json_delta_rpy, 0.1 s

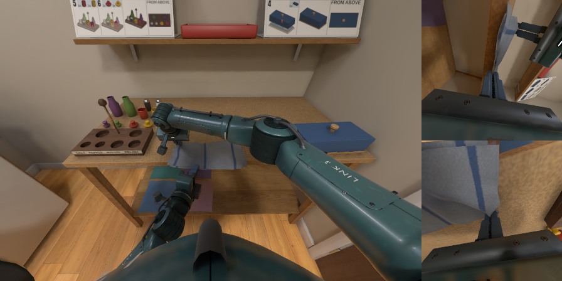R 564 136 62, 43 0 -91, 1 100 0, 2. L 439 55 43, 96 -23 -18, 17 -5 98, 3. Base. Head 0 41. Camera 113 0 471, 75 0 -66, 0 -100 0

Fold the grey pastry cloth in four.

{"right": {"grip": 0.00}, "left": {"position": {"x": -0.4, "y": -0.1, "z": 0.2}, "grip": 0.00}}
